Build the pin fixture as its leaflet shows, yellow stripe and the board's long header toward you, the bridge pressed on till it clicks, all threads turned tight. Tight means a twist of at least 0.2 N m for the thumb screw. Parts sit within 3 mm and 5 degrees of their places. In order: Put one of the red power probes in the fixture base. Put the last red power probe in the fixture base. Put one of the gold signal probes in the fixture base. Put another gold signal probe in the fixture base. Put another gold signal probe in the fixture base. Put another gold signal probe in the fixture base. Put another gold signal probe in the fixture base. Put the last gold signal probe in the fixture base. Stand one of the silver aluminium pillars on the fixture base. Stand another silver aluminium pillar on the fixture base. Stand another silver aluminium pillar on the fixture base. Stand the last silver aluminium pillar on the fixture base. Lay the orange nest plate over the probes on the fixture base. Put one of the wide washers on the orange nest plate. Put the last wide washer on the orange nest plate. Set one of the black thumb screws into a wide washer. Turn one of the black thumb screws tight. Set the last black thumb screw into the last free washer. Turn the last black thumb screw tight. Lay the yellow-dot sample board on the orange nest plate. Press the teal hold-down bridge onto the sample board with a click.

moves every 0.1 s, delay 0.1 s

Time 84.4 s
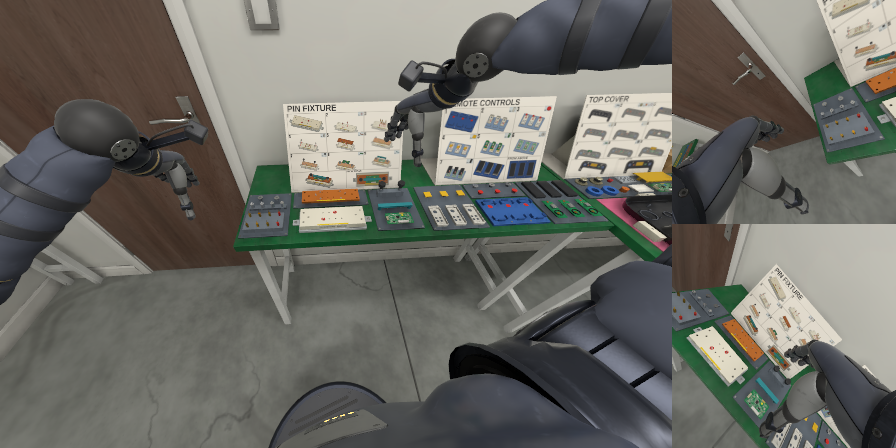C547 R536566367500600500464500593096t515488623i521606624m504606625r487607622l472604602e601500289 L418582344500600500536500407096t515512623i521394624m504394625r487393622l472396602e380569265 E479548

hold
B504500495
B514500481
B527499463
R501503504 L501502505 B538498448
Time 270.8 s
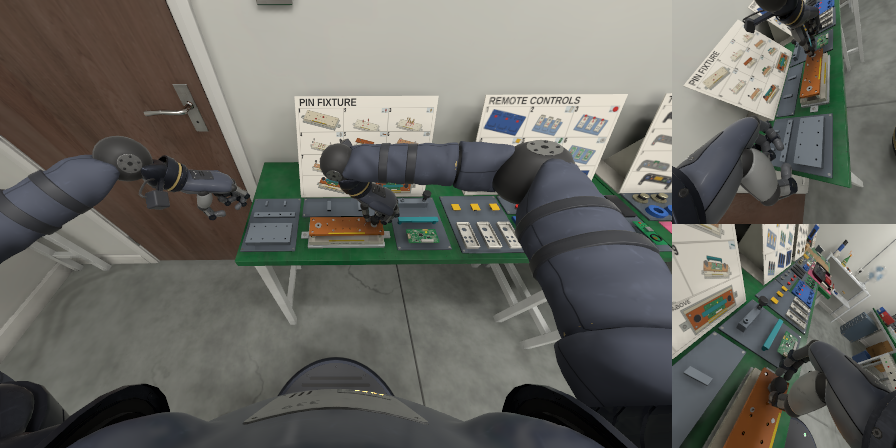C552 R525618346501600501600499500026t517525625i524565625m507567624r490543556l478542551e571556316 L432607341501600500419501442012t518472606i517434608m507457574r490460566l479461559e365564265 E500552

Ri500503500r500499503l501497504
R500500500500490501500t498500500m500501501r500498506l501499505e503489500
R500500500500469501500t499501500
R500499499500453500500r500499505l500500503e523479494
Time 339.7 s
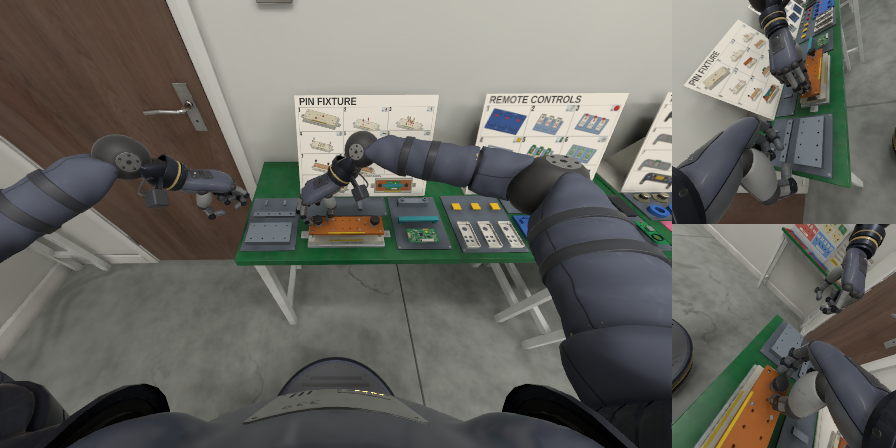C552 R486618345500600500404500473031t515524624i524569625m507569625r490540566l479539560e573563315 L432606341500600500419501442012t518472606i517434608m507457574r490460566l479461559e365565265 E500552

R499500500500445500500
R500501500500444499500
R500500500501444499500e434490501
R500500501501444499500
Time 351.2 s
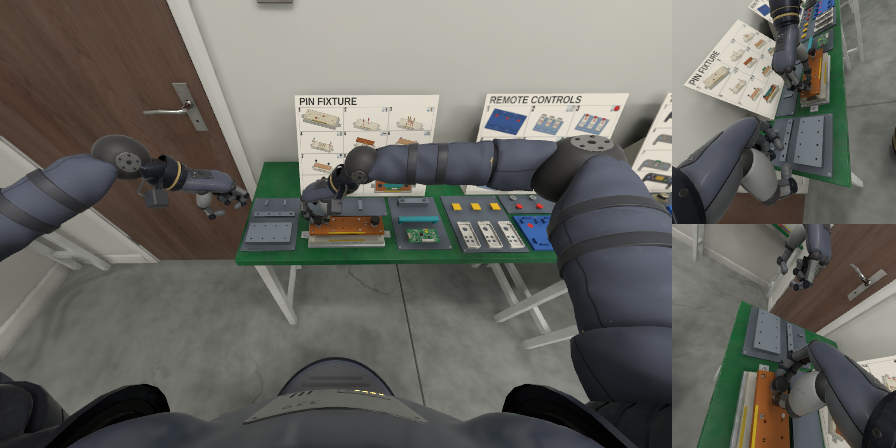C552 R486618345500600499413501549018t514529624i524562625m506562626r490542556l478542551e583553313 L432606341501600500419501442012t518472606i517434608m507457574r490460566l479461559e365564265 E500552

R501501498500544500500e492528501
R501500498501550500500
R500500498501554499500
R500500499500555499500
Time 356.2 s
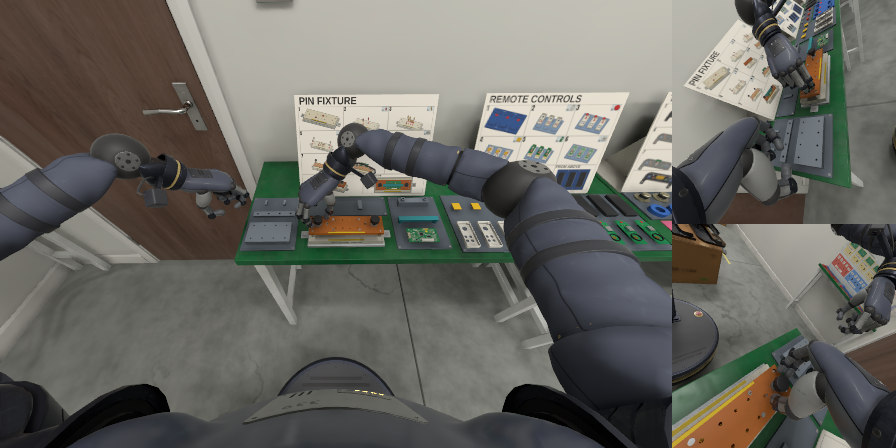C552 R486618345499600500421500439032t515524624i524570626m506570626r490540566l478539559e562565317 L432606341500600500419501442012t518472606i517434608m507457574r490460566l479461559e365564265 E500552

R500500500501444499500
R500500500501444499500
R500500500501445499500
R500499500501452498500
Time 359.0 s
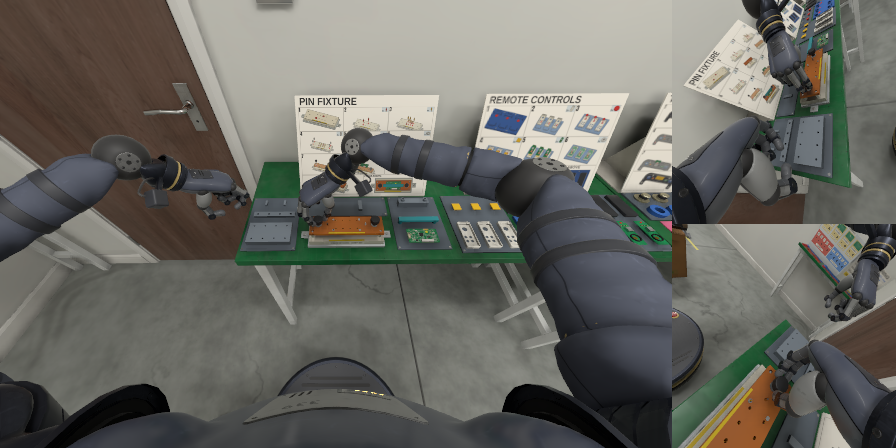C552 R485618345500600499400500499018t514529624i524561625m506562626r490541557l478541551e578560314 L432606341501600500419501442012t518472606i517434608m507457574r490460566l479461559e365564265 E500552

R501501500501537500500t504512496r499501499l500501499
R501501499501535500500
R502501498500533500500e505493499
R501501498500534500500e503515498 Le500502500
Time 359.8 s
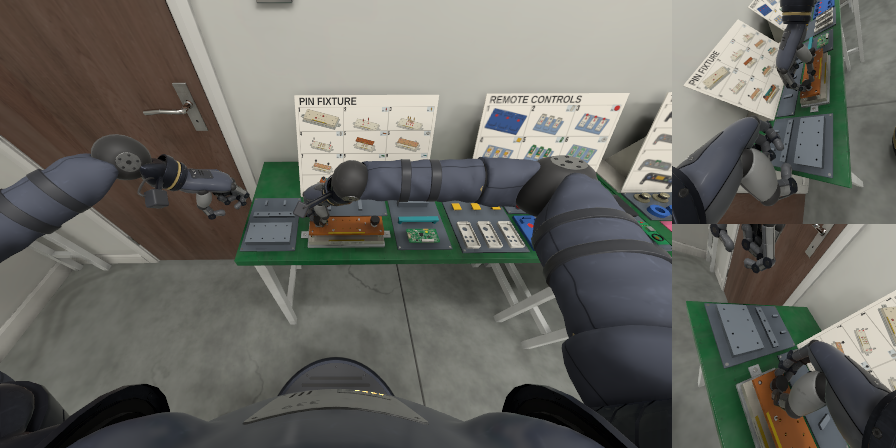C552 R485618345500600499454501589018t516529624i524562625m506563626r490542556l478542551e577561314 L432606341500600500419501442012t518472606i517434608m507457574r490460566l479461559e365565265 E500552

R500500499501556499500
R500500499500556499500e449509507
R500500498500556499500e449507504
R499500498500555499500e448493503
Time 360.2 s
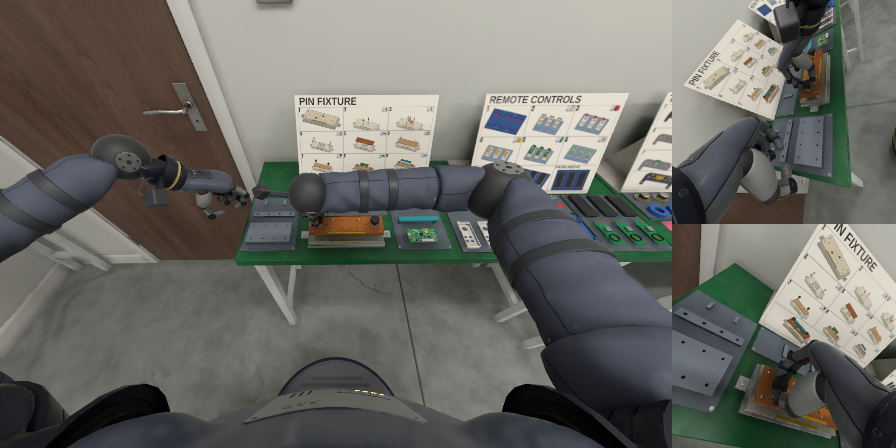C552 R486619346499600500535501594018t516529624i524562625m506562626r490542556l478542551e558566317 L432606341500600500419501442012t518472606i517434608m507457574r490460566l479461559e365565265 E500552

R499500499500555499500e449486501
R499500499500555498500e453492497
R499500499499556498500e455486495
R500500499499555499500e461479494
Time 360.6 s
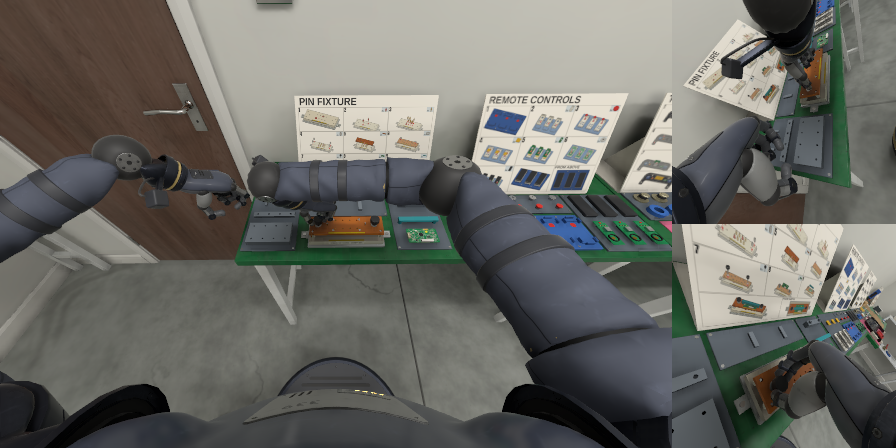C552 R486619346499600500592501538018t516529624i524561625m506562625r490542556l478542551e539560316 L432606341500600500419501442012t518472606i517434608m507457574r490460566l479461559e365565265 E500552

R499499499500539499500e474485494
R499499499500517500500t500512497r500501500
hold
R499500499500500500500
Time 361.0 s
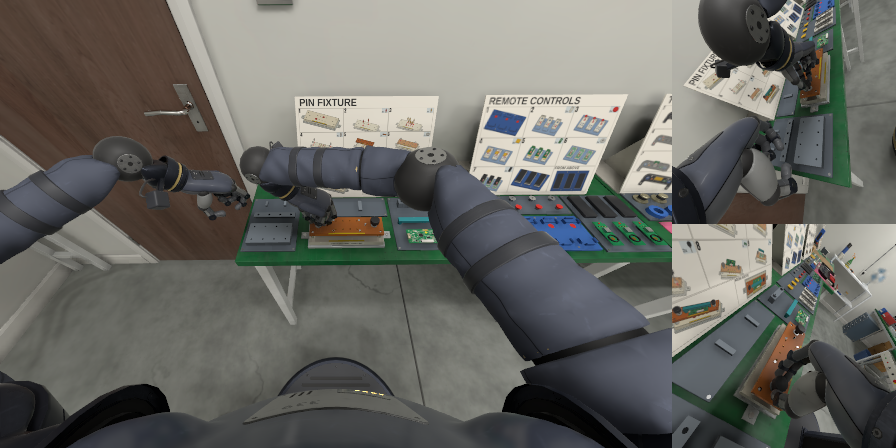C552 R486619345500600500600500504018t516529624i524561625m506562625r490543556l478542551e532558315 L432607341500600500419501442012t518472606i517434608m507457574r490460566l479461559e365565265 E500552

R499500499t501511497m499493497
Rt500505499i499497499m500497499
Rt500499500i500501500m500501500
Rt500498500i500502500m500502500
Rt500497500i500503500m500503500
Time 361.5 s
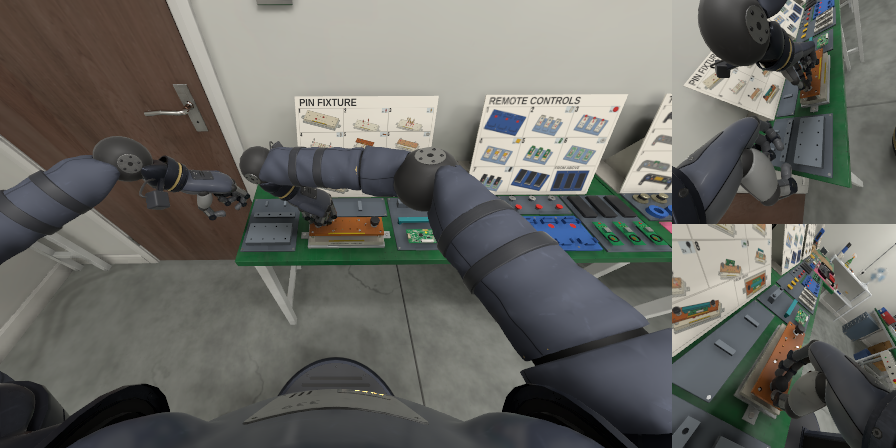C552 R485619345500600500600500504021t516527624i524563625m506563626r490543556l478542551e532558315 L432607341500600500419501442012t518472606i517434608m507457574r490460566l479461559e365565265 E500552

Rt500496500i500503500m500503500
Ri500506500m500506500r500499502l500499501
Rt500499501r500498506l501498505
R501499500500499500500i499503500r500499504l500498504
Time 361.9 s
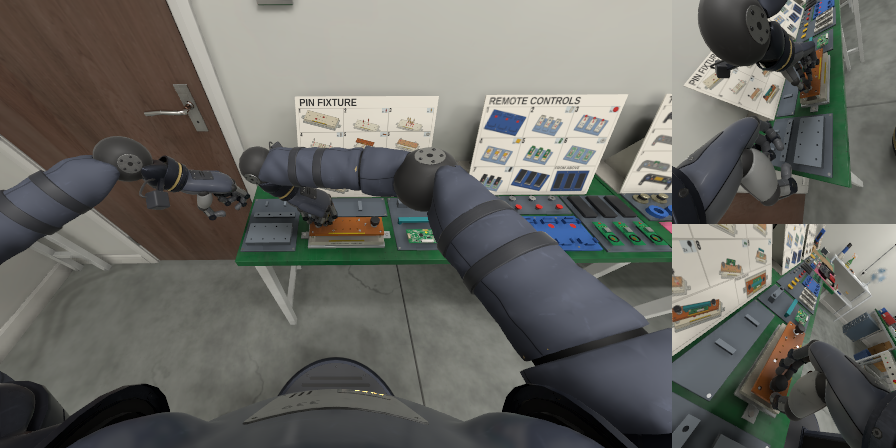C552 R485619345500600500600500504030t516524624i524568625m506568626r490542557l478541551e532558315 L432607341501600500419501442012t518472606i517434608m507457574r490460566l479461559e365565265 E500552

R501500500500483500500t499500500r500497504l501498504
R501500501500462500500r500498504l501498503e521496506
R501500500500449500500l501499503e533502507
R500499500500445500500e539503506
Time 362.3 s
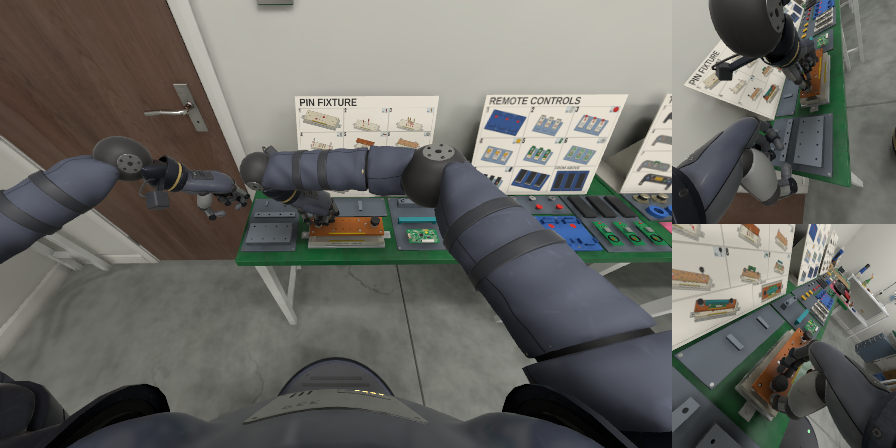C552 R486619345500600500592500540031t515524624i524570625m506570626r490539563l479538557e540557317 L432607341501600500419501442012t518472606i517434608m507457574r490460566l479461559e365565265 E500552

R500499500500445500500r500501501l500500501
R500500499500446500500r500501501l500500501
R501500499500446500500r500501501
R501500499500445500500l500501501
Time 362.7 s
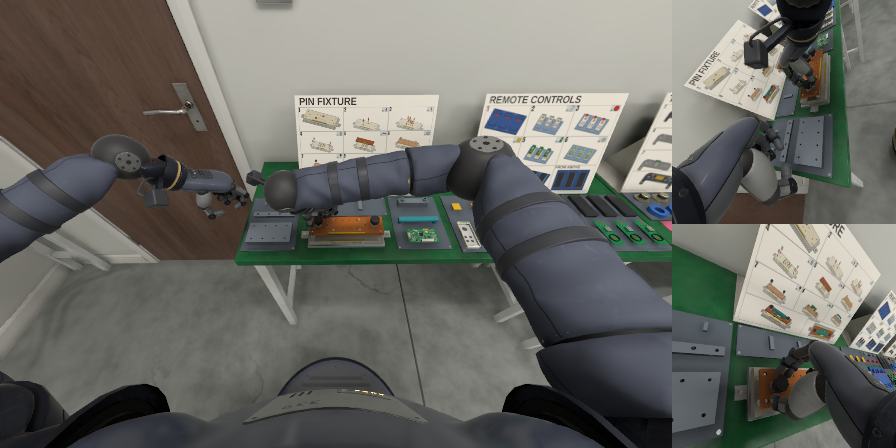C552 R485619345500600500533500594032t515524624i524570625m506570626r490540565l479538559e559554318 L432606341501600500419501442012t518472606i517434608m507457574r490460566l479461559e365565265 E500552

R501499500500445501500r500500501
R501500500499445501500e545494492
R501500500500449500500
R501500501500455501500
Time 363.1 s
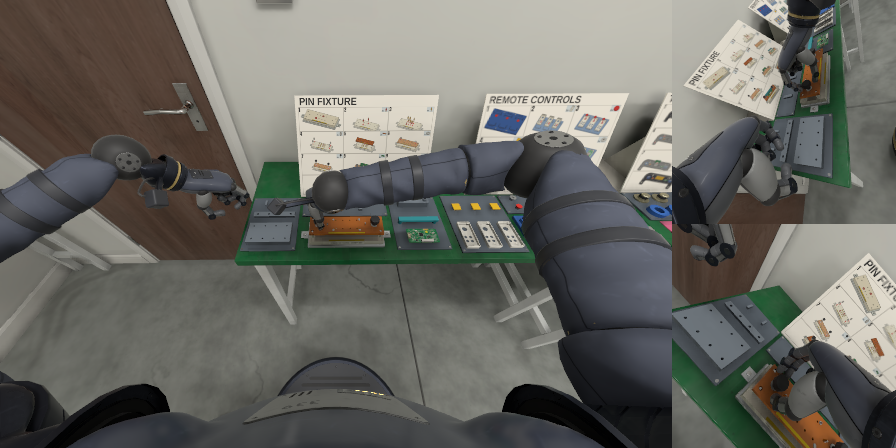C552 R485619345501600500453501588032t515524624i524570625m506570626r490540566l478539559e577551315 L432607341501600500419501442012t518472606i517434608m507457574r490460566l479461559e365565265 E500552

R501501501499460501500
R500500502499464501500
R500500502499467501500
R501500502500469500500
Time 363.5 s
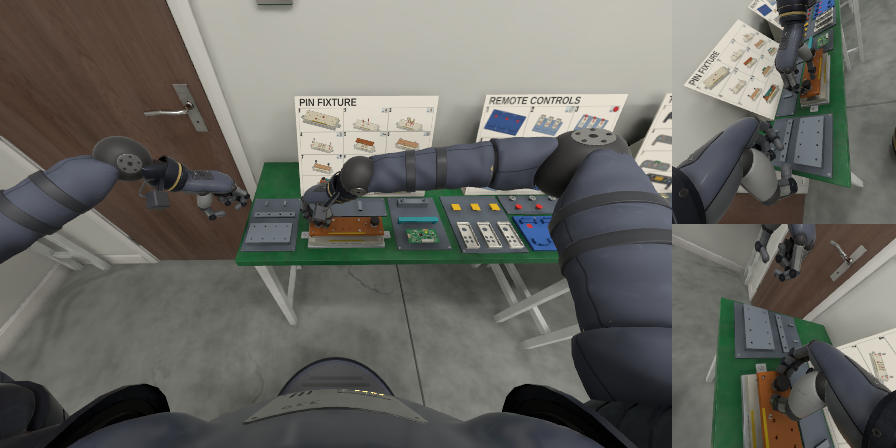C552 R486619345501600500412501548032t515524624i524570625m506570626r490540566l478539559e581550313 L432607341500600500419501442012t518472606i517434608m507457574r490460566l479461559e365565265 E500552

R500500501500468500500e497521501
R500500500500465500500e494535501
R500500500500462501500
R501500501500457500500
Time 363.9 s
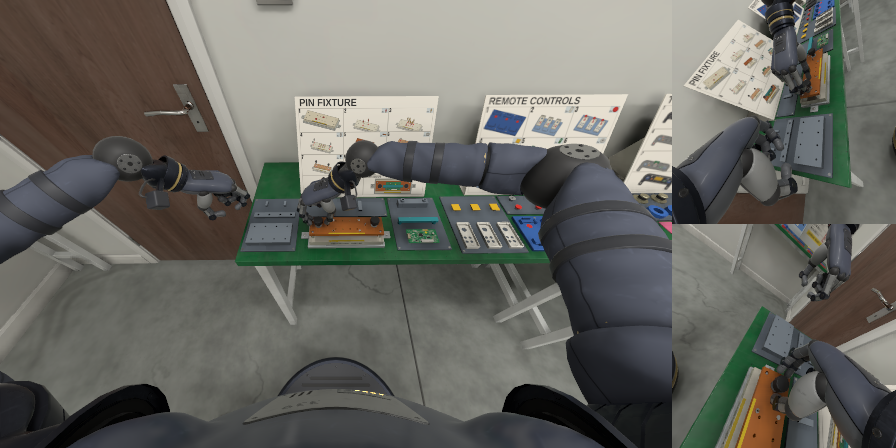C552 R486619345501600500400501500032t515524624i524570625m506570626r490540566l478539559e579561314 L432606341500600500419501442012t518472606i517434608m507457574r490460566l479461559e365565265 E500552

R500499501500450500500
R499501499500446500500
R499501500500445500500e442500507
R499500500500444499500
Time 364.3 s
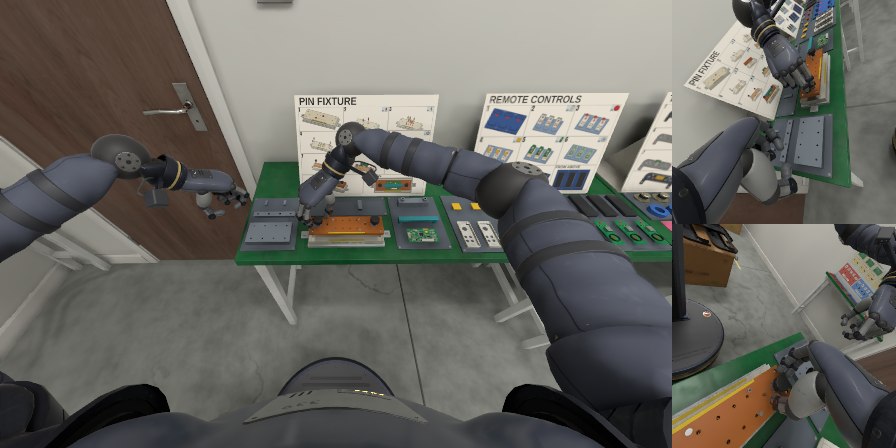C552 R486619345499600500426499432032t515524624i523570625m506570626r490540566l478539559e559565317 L432606341500600500419501442012t518472606i517434608m507457574r490460566l479461559e365564265 E500552

R500499500501444499500
R500500500501444499500
R500500501501445498500e439488488
R500499500501459498500
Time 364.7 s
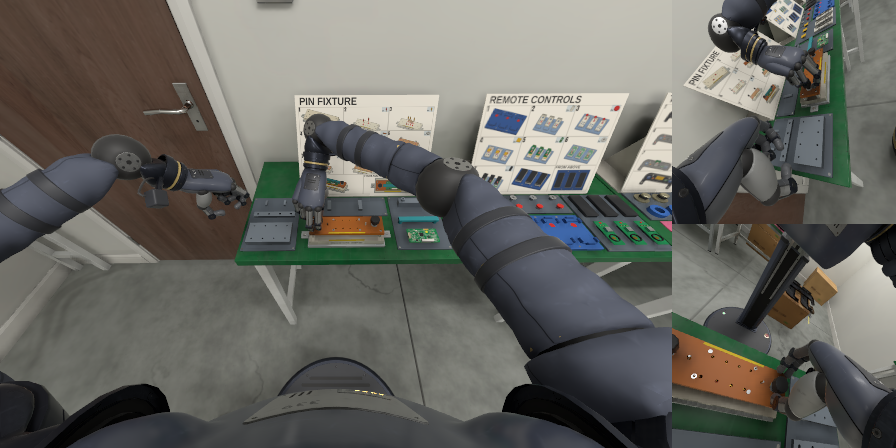C552 R485619345498600499500499400032t515524624i523570625m506570626r490540566l478539559e533562315 L432606341500600500419501442012t518472606i517434608m507457574r490460566l479461559e365565265 E500552

R501498501501481498500
hold
Ri500499500m500498499
Rt500504500i500495500m500494499
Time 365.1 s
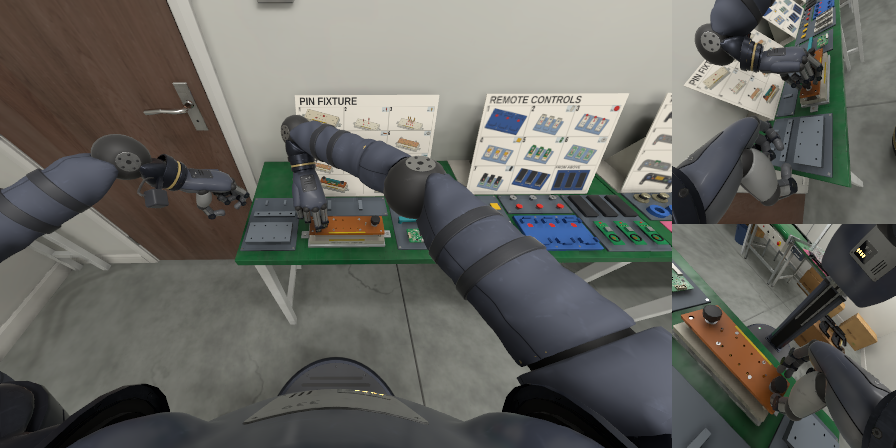C552 R486618345500600499526499404031t515524624i523570625m506570625r490540566l478539559e528560313 L432606341500600500419501442012t518472606i517434608m507457574r490460566l479461559e365564265 E500552

R499500500
Rt500504500i500495500m500496500
Rt500504500i500495500m500496500
Rt500499500i500495500m500496500
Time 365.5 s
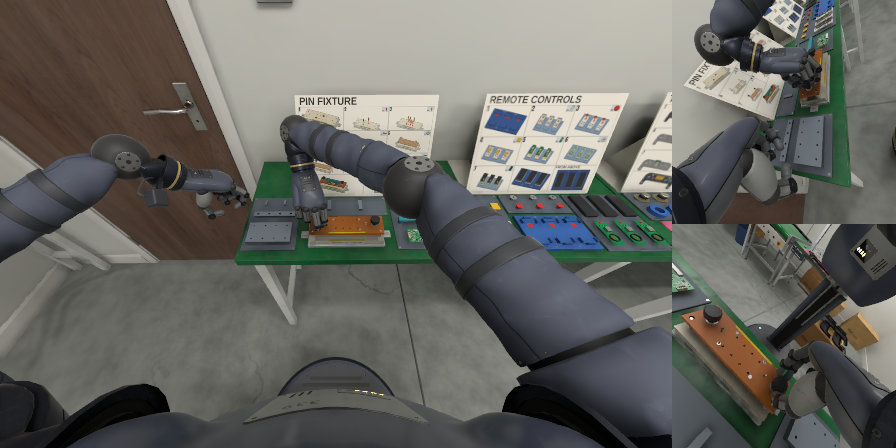C552 R486618345500600500526500404023t515527624i524564625m506564625r490540566l478539559e528560313 L432606341501600500419501442012t518472606i517434608m507457574r490460566l479461559e365565265 E500552

Ri500495500m500496500
Rt500504499i500498499m500500499
Rt501510498i499496498m500498498r500500498l501500499
Rt501515497i499494498m500495498r500500497l501500497
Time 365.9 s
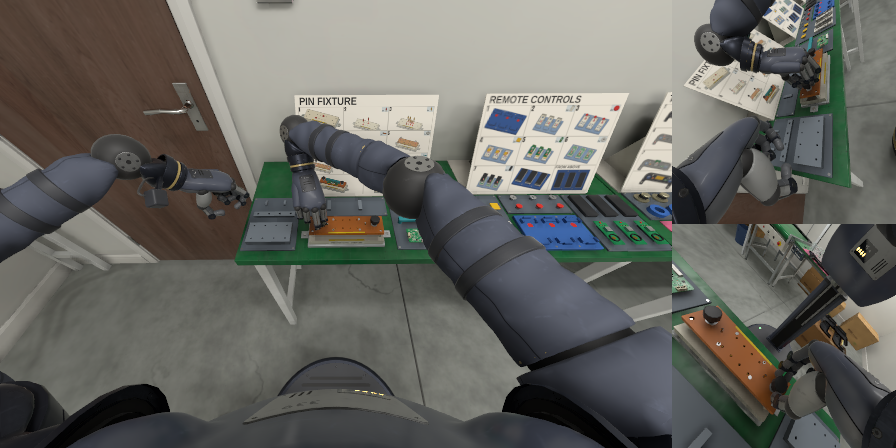C552 R485618345500600500526500404021t515527624i524562626m506562625r490540566l478539559e528560314 L432606341501600500419501442012t518472606i517434608m507457574r490460566l479461559e365565265 E500552

Ri499493498m500494498
R501500500500514500500t501513497i499492498m500494498r500500497l501500497
R501501500500536500500r500500497
R501501500500550501500l501500498e554507511
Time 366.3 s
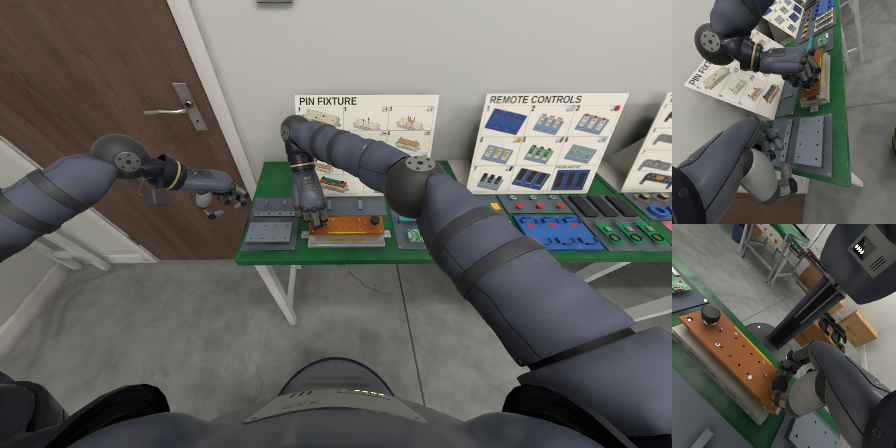C552 R486618346501600500511500401018t514529624i524562625m506562625r490540562l479539556e534562315 L432606341501600500419501442012t518472606i517434608m507457574r490460566l479461559e365565265 E500552

R501501500500555501500r500500497l500500498
R501501500500556500500t503513497m499494498l500500498
R501500500500556500500e567505497
R501501500500556501500t505513496r500501498l500501498
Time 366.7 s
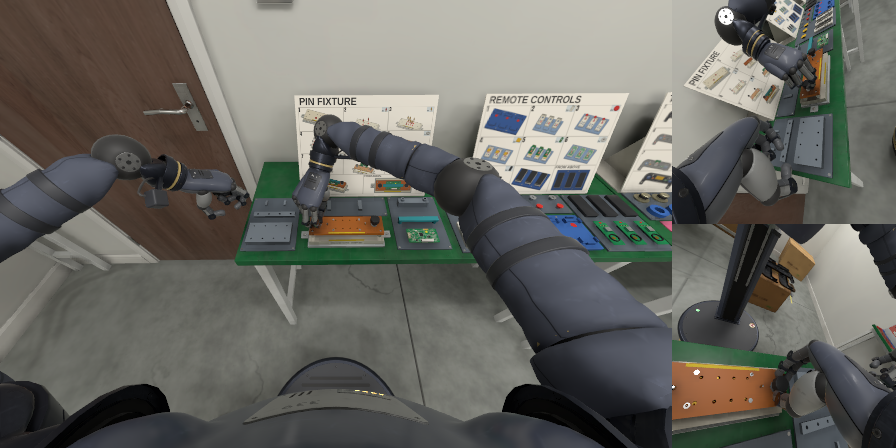C552 R485618345501600500436501423018t513529624i524561625m506562625r490540559l479539553e561565317 L432606341501600500419501442012t518472606i517434608m507457574r490460566l479461559e365564265 E500552

R501501500500556501500e556494491
R501500499500551501500e544483492
R501500499501543501500i498492497r500501499l500501499
R501501499501538501500e520474496
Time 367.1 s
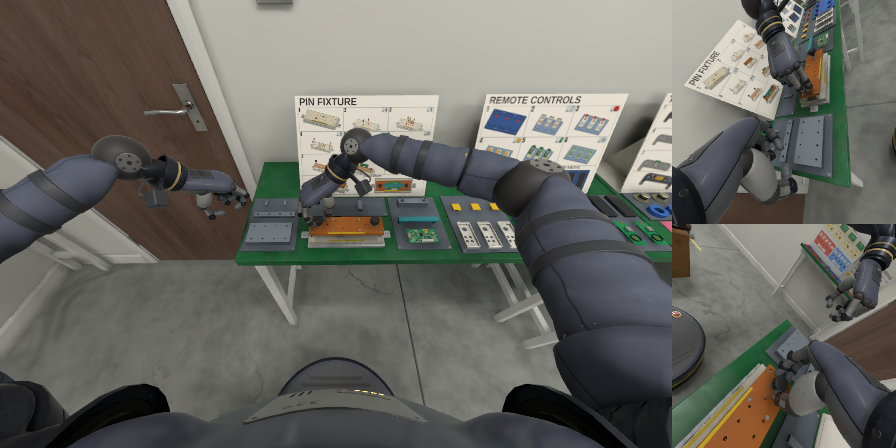C552 R485619346501600500401501490018t514529624i524562626m506562625r490541558l479540552e579559314 L432606341501600500419501442012t518472606i517434608m507457574r490460566l479461559e365565265 E500552

R501501499500536501500
R501500498500535500500t503513497r499501499l500501499e506484499
R501501498500534500500e504502498 Le500496500
R500501498500536500500e503522498
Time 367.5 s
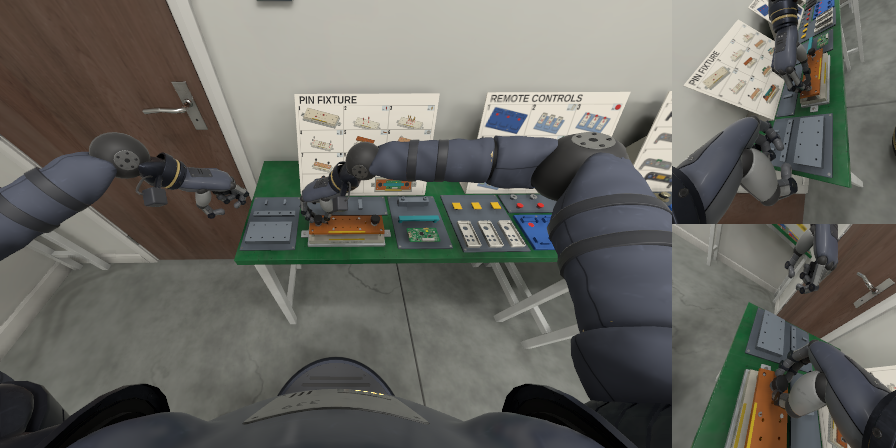C552 R486618345501600500409501542018t515530624i524562625m506562625r490542557l478542551e583553313 L432606341501600500419501442012t518472606i517434608m507457574r490460566l479461559e365564265 E500552

R500501498500542500500e495531500
R500501499500549500500
R500501499500553500500
R500500499501555499500e460510509
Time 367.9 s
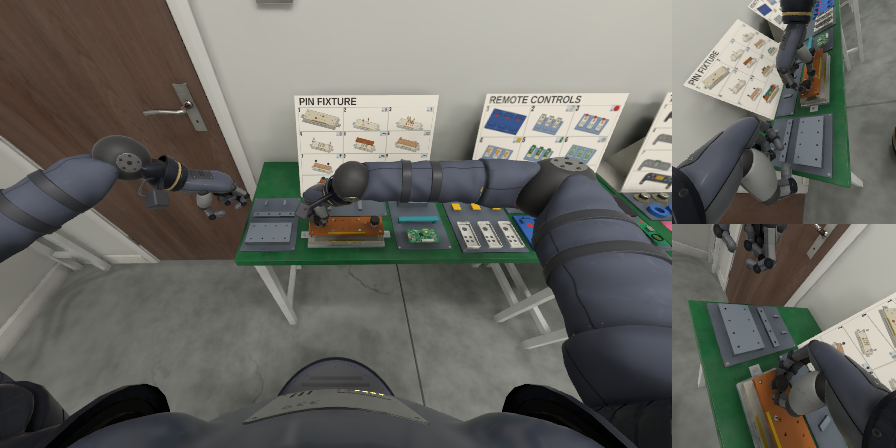C552 R486619345499600499462501593018t515530624i524563625m506562625r490542556l478542551e576563314 L432606341500600500419501442012t518472606i517434608m507457574r490460566l479461559e365564265 E500552

R499500499501555499500
R499501499500555499500e448509506
R500501499500556499500e447501504
R499501499500556499500e447485503
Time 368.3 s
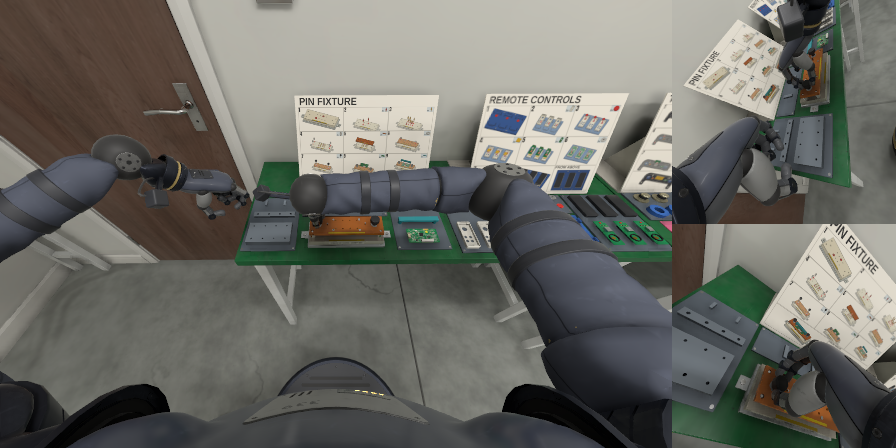C552 R485619346499600500532501595018t515530624i524562625m506562625r490542556l478542551e556566317 L432606341500600500419501442012t518472606i517434608m507457574r490460566l479461559e365564265 E500552

R499500499500555499500e452489499
R500500499499555499500e456493496
R500501499499556499500e456483495
R500500499500550499500e462480495
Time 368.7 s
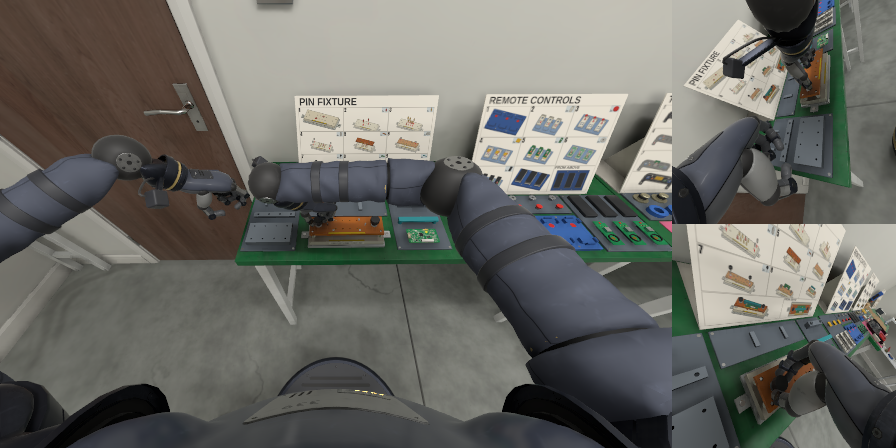C552 R485619345499600500595501530018t516529624i524562625m506562625r490542556l478542551e537559316 L432606341500600500419500442012t518472606i517434608m507457574r490460566l479461559e365564265 E500552

R499500500500530499500t501513496r500501499
R500500500
hold
R500500499500500500500
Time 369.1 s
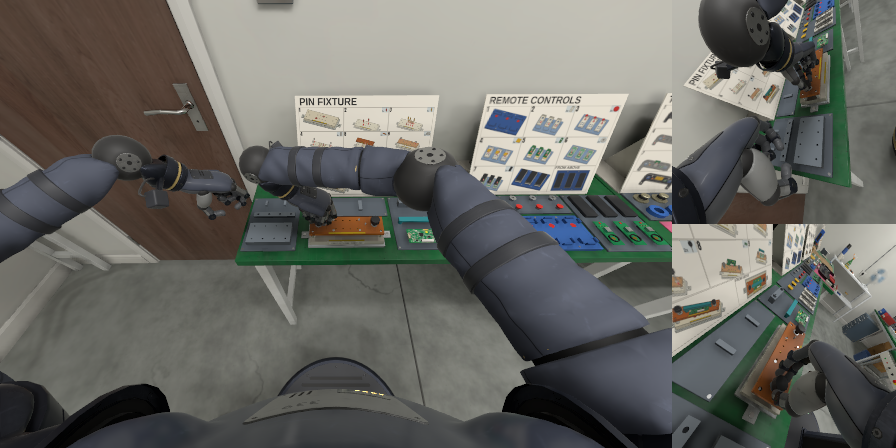C552 R485619345500600500600500504018t515529624i524562625m506562625r490543556l478542550e532558315 L432606341500600500419501442012t518472606i517434608m507457574r490460566l479461559e365564265 E500552

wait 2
Rt501509498i499494499m500496499
Rt500503500i500498500m500499500
Rt500499500i500501500m500501500
Rt500498500i500502500m500502500
Rt500497500i500503500m500503500
